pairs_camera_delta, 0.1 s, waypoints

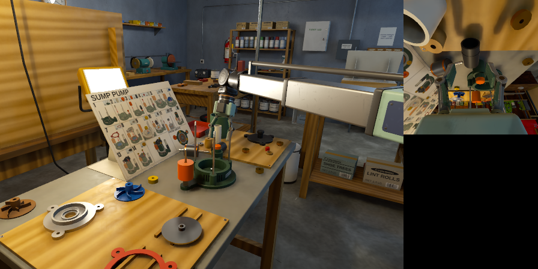R 70 10 1023, -18 98 2, 88 17 -45, 62. Base. Camera 406, 2 -95 -32

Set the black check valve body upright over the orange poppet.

position x=+0 y=+14 z=+5 rotation rx=+0.2 ry=-0.3 rz=-0.3 | base forward=+1 left=+0 turn_left=+0.0
